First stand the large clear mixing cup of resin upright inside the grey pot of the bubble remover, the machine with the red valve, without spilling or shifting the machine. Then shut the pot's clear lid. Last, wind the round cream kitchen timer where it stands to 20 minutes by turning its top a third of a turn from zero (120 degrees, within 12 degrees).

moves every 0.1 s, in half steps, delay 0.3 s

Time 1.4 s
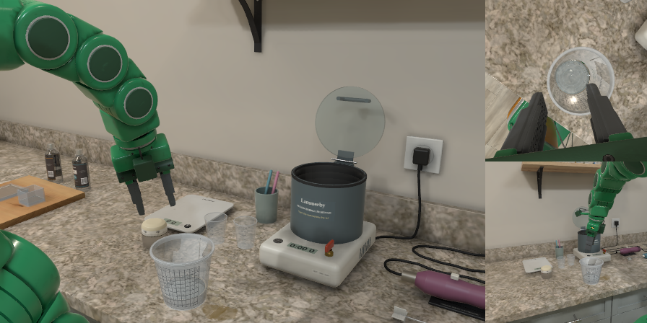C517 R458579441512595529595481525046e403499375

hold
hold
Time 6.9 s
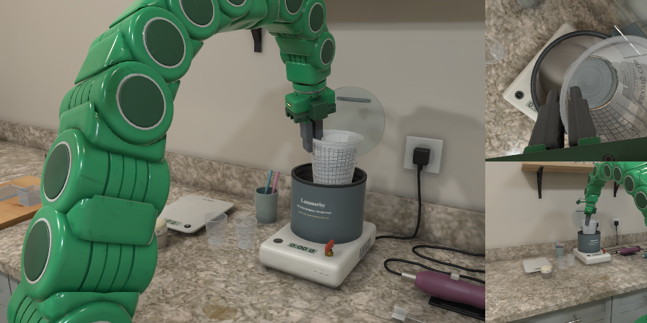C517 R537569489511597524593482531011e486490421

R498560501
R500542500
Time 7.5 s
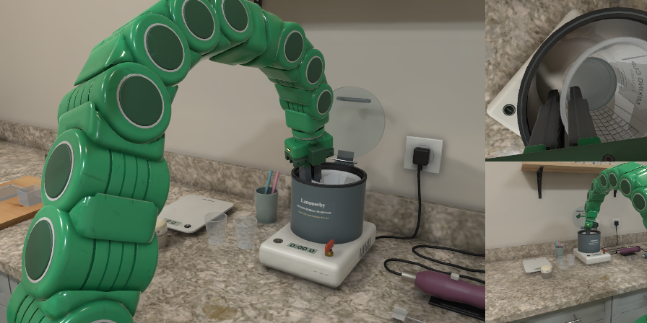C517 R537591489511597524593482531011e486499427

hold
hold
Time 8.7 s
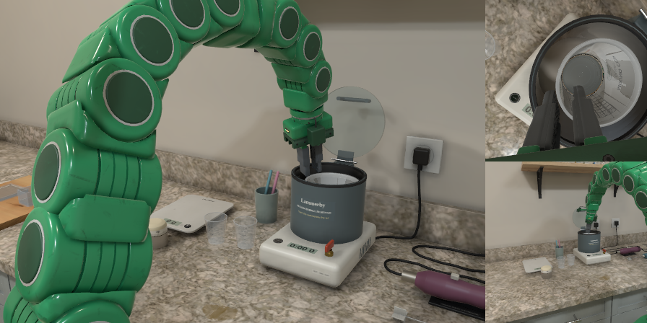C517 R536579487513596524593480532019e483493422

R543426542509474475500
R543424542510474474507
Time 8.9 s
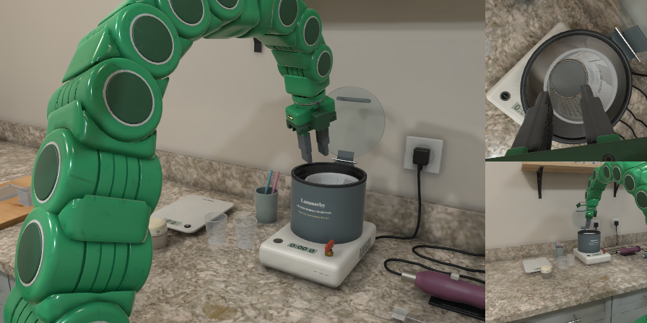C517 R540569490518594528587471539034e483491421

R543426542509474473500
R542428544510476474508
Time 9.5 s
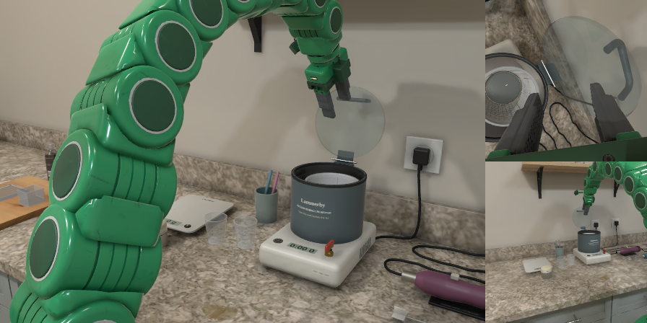C517 R554544505533583544561445557056e489488421

R523530530504494492500
R517548525502498496503
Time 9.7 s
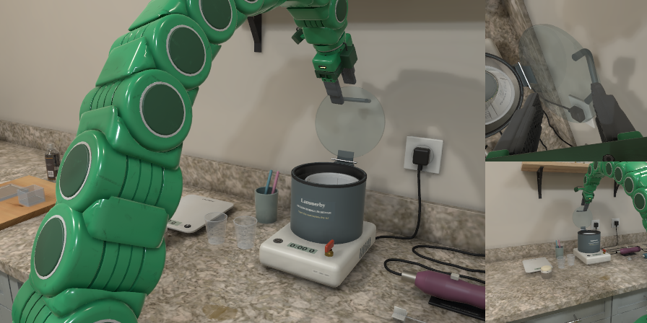C517 R559536509537578550550438560056e492488422

R510536515
hold
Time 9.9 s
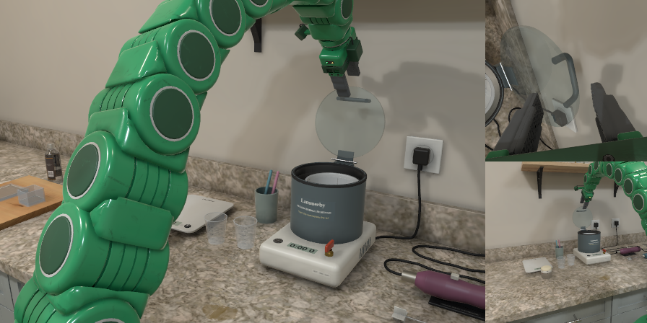C517 R562535513538575554544434561056e494490423

R500500500
hold
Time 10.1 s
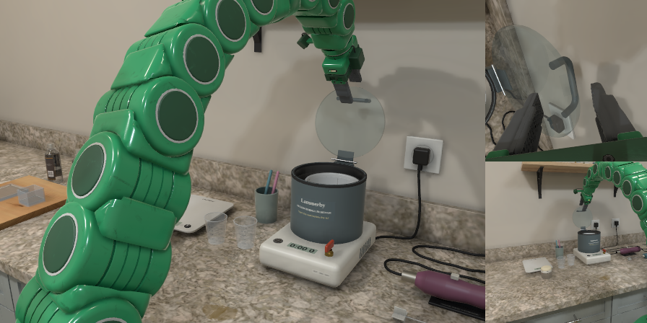C517 R564540516538575555542433561058e496492425

hold
hold
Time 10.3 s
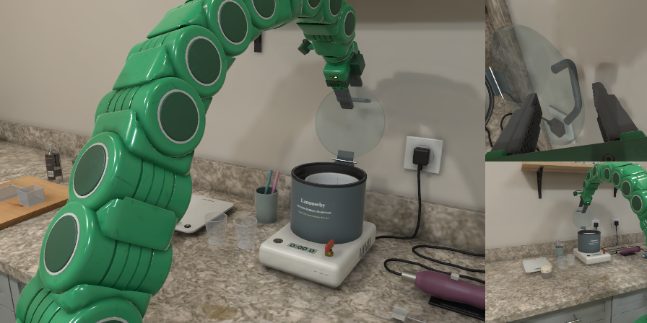C517 R564542517538574555542433561059e496493426

hold
R489498483500500500490
R476498466500500500481
R470496458e460478468
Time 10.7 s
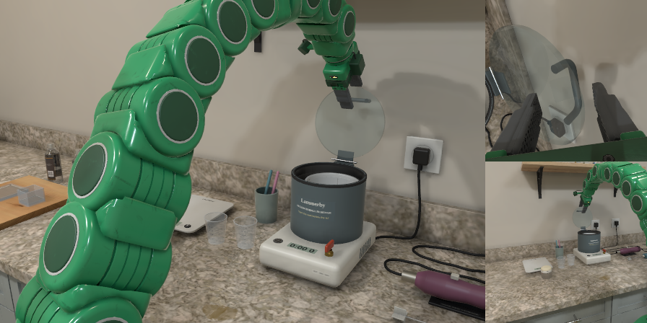C517 R564542517539574555542433561059e496493426

R468504456497500502489
R465506449
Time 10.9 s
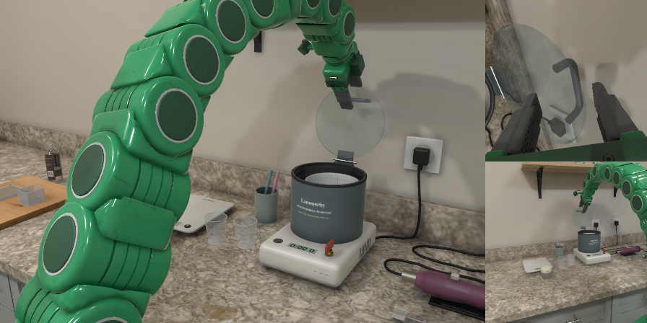C517 R563542515539574555542433561055e495492424

R458516439497500502495
R454520437
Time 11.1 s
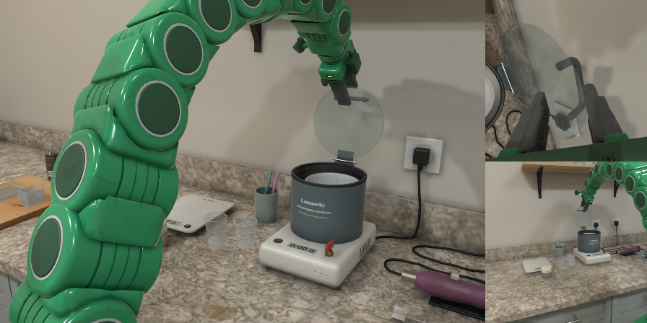C517 R560540510539573556542432560041e490489420

R458528439
R459538441
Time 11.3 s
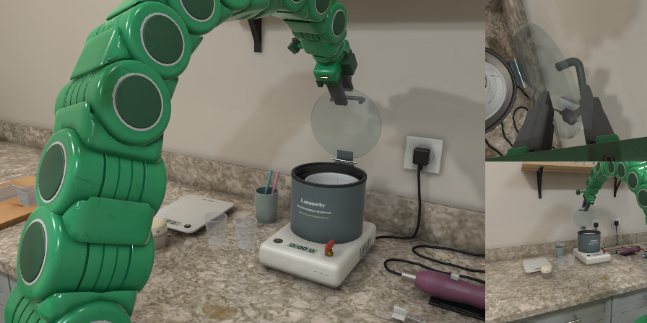C517 R556541505539574556542432560031e485487416

R464548447498500501500
R467556455
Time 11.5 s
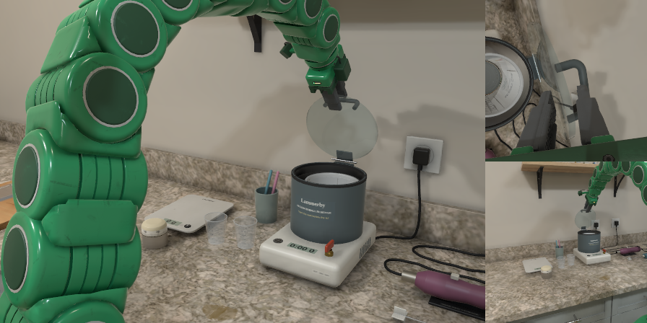C517 R551543498539574556542432560026e480484410

R472562461
R477566467
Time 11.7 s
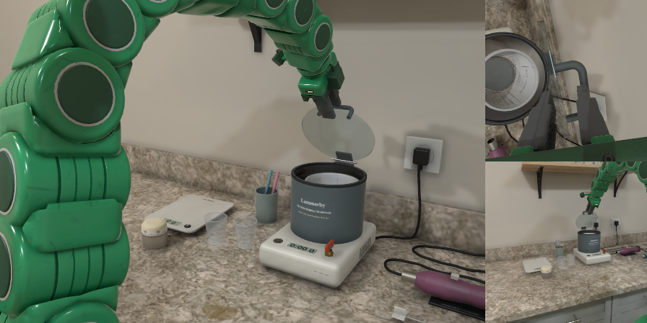C517 R547547491539574556542432561026e475483404

R483562475498500501505
R485558481
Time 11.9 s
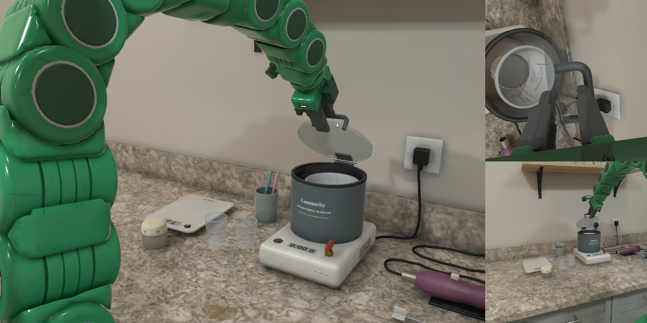C517 R543553486539573556542432560026e473483400

R492550486
R495530491
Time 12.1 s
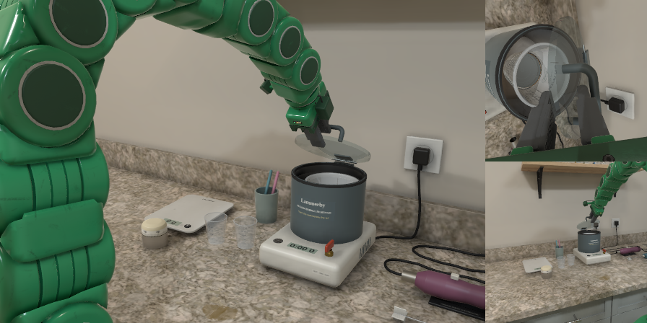C517 R540561482538574556542432561026e472485398

R499510498
hold
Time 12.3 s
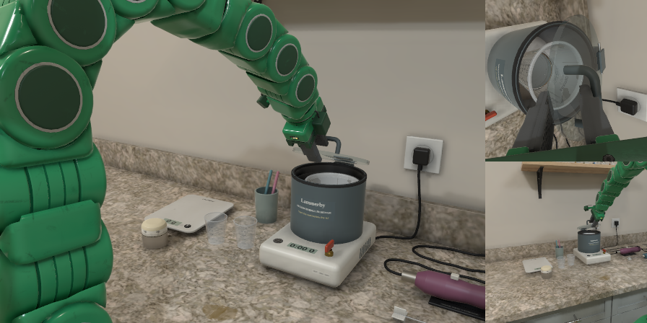C517 R539567480538574555542433561032e473487397

hold
hold
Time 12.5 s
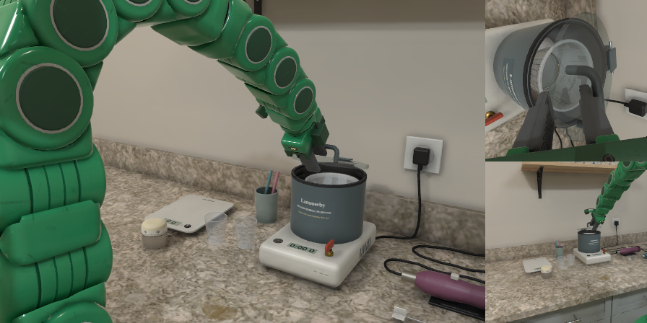C517 R538571479538574555542433561031e473488397

hold
R494514489502500499510
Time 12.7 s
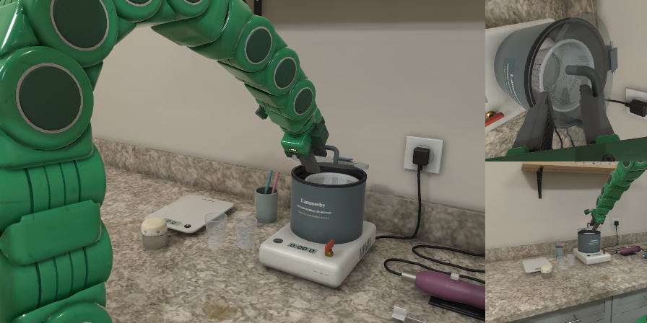C517 R538572479538574555542433561032e473488397

R490528480502500499520
R488532481
R492530486
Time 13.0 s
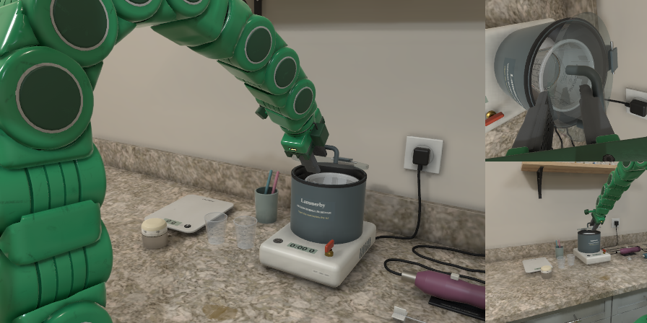C517 R538571479538575555542433561032e473488397

R495522491
R496512495
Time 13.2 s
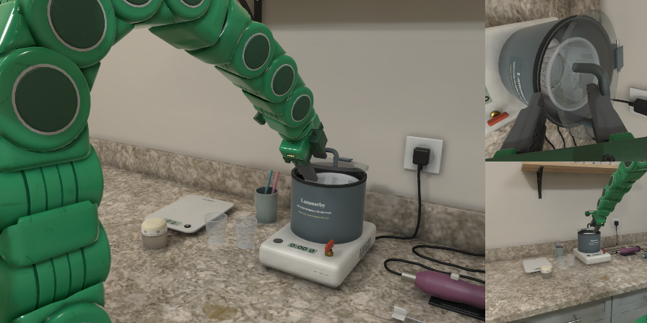C517 R537575477538574556542432561052e473489395

R499506498
hold
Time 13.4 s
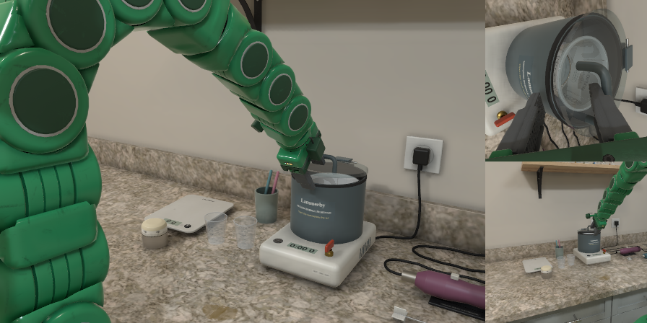C517 R536578475538574556542433561052e474490394

R500502500
R500502500
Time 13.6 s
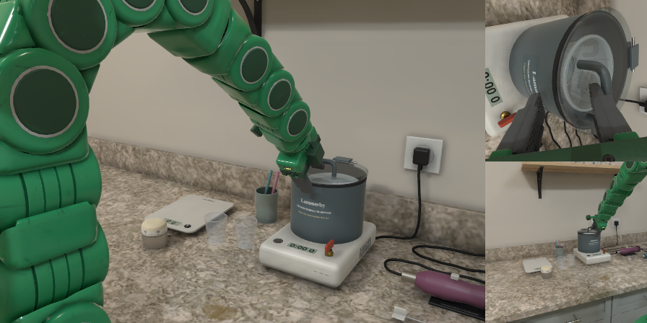C517 R536580474538574555542433561052e474490394

R500502500
R500502500
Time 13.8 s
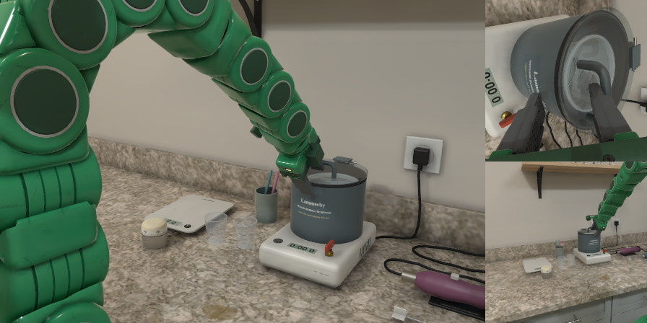C517 R535580474538574555542433561051e474490394

R500502500
R500502500
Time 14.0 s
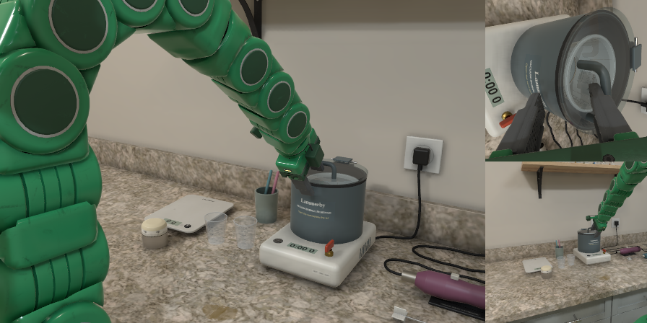C517 R535580474538574555542433561051e474491394

hold
hold
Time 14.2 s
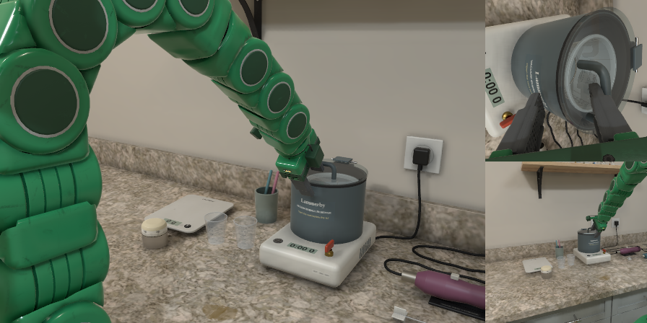C517 R535581474538574555542433561052e474491395

hold
R484490477
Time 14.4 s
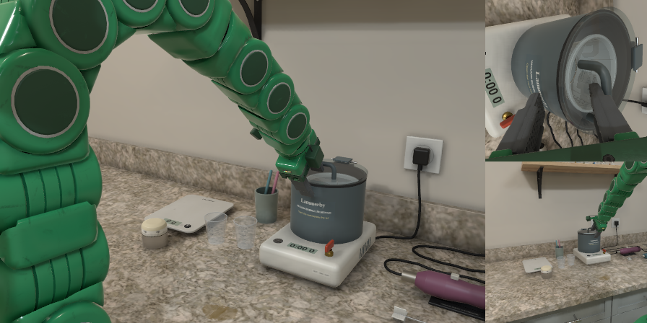C517 R535581474538574555542433561052e474491395

R466480456498498501500
R447484468493490501500
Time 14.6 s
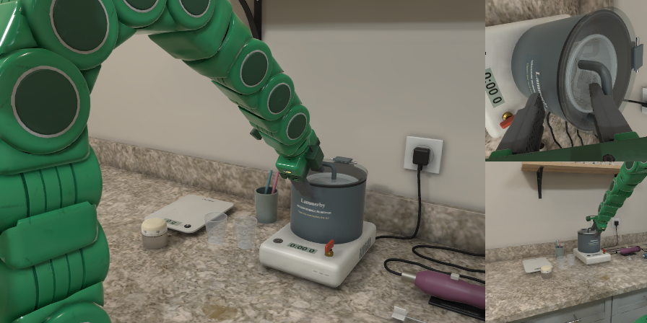C517 R535581474538574555542433561052e474491395

R434496490486480498503
R421508516480468498500
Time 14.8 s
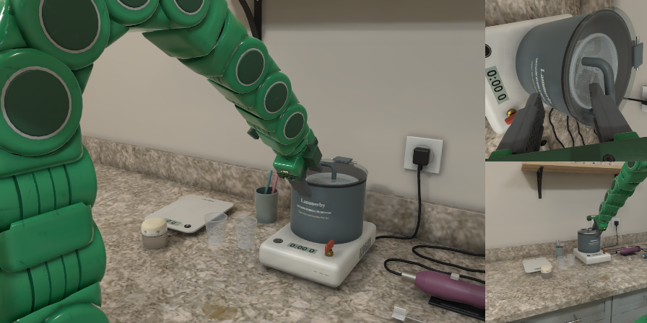C517 R534580472538574555542433561052e473490392

R410516535476460498500
R404520539473456498500
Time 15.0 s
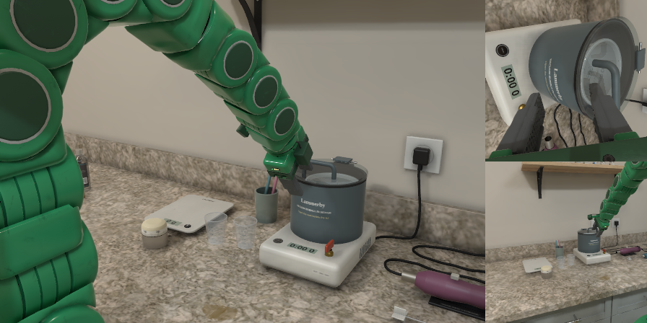C517 R527578468536576555538435565053e468488388

R405518541476456498504
R405518541476456498500
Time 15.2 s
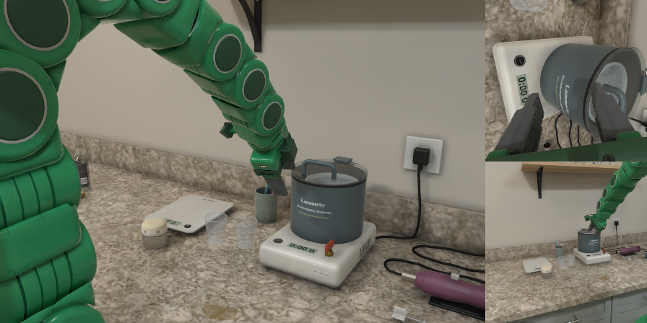C517 R517579471530579553528440575055e465487388

R404520539476456498504
R406524538476456498500
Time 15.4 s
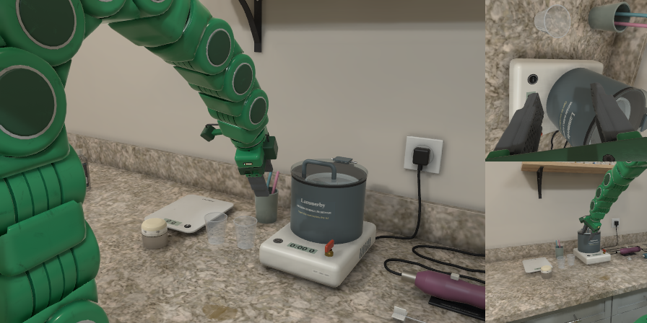C517 R507581475522584549514447584059e462487392

R408528539474456500508
R408528539476456498500
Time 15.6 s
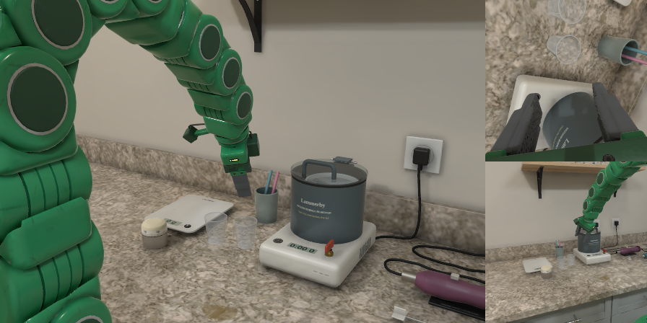C517 R496583480516588544499455589063e460487397

R409530536476456498508
R410532537476456498500
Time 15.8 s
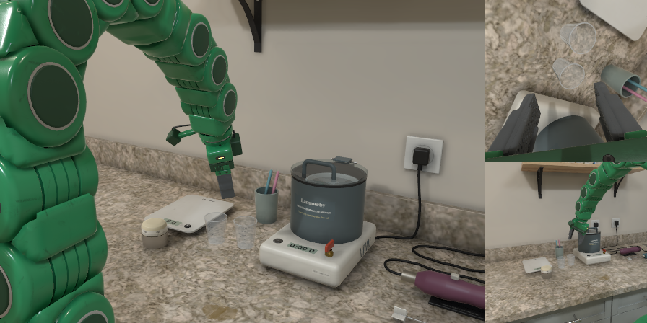C517 R486586484510592538484464592069e457488403

R411534539477458500507
R411536536477458500500
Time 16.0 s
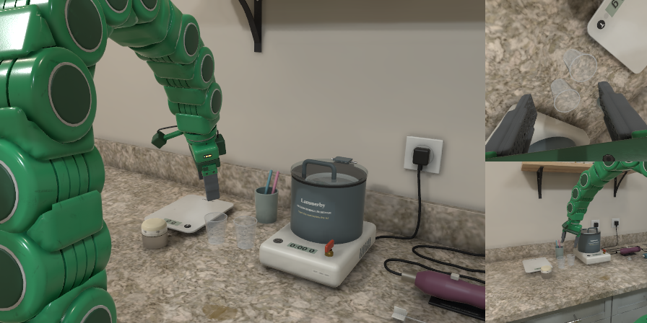C517 R476589488506595530469473591077e455489410

R411536536476456498508
R413536535476456498500
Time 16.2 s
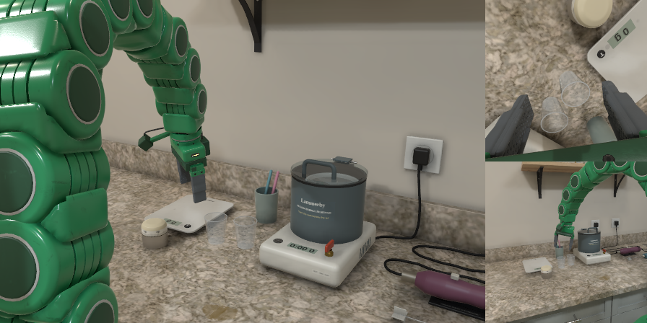C517 R466593492502598522454482587085e452491418

R419534533479462499500
R450522521487476500500
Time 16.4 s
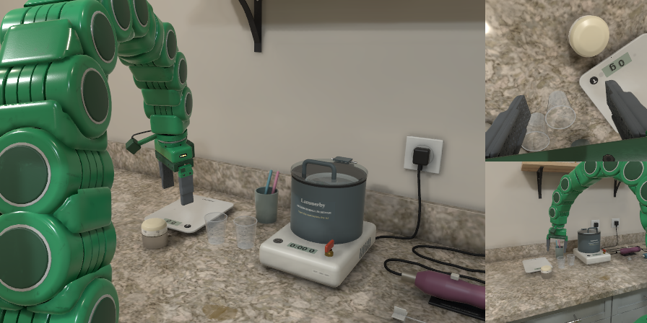C517 R457596496500599513440490580092e448494426

R481508508
hold
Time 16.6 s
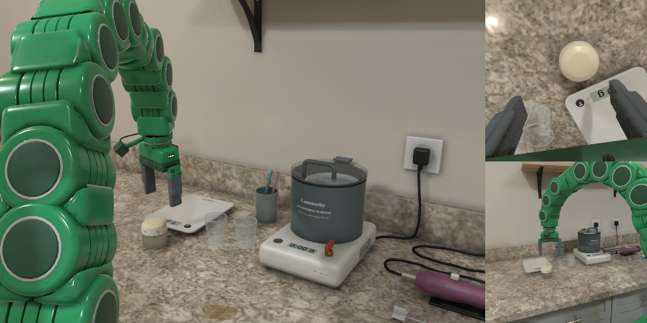C517 R447600500500600504428497570094e443498435

R500500500
R500506500
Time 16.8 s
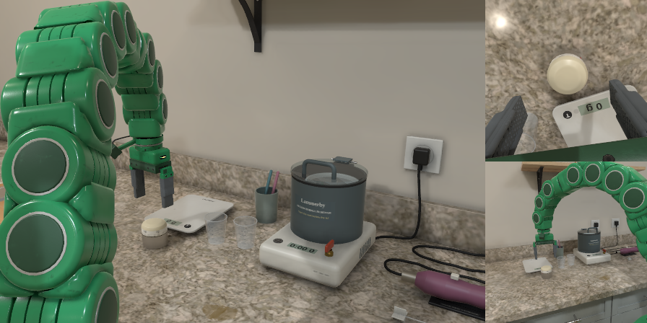C517 R443602502500600500423500564094e440501441

R499536498
R497568500500500500492
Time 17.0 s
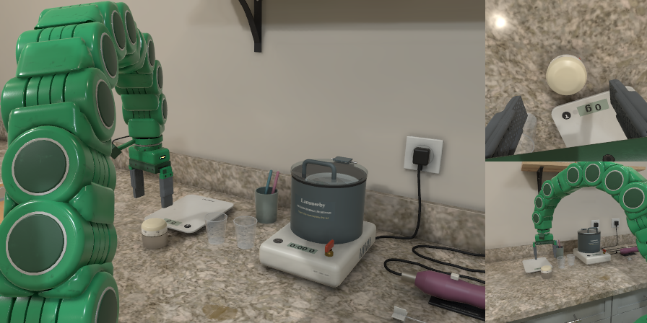C517 R443602501500600500423500564094e440501441

R499572498
R499560498500500500490
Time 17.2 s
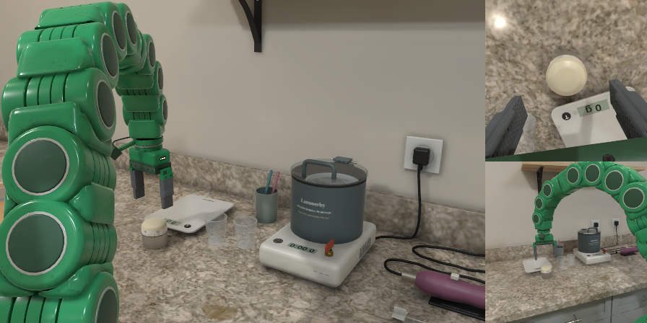C517 R443604501500600500423500564094e440501441

R498542501
R499526498
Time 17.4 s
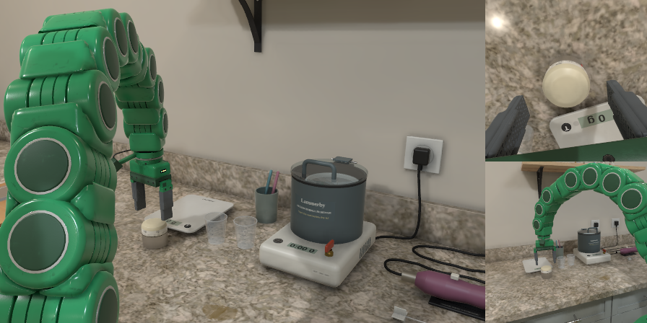C517 R443612501500600500423500564086e440505444

R500512500
hold
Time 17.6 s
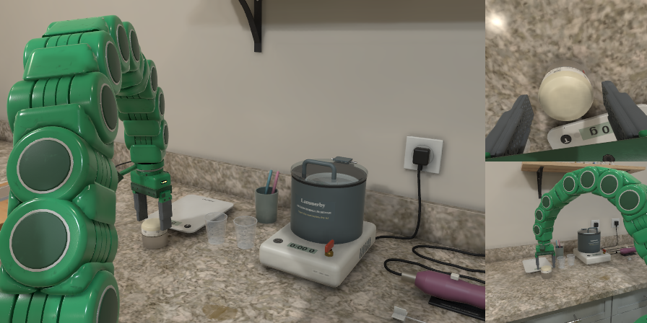C517 R443617501500600500423500564078e440509446

R500500500500500500472
hold
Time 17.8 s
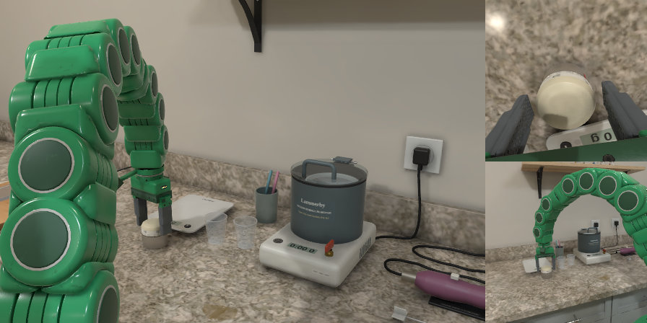C517 R443620501500600500423500564078e440510447

hold
hold
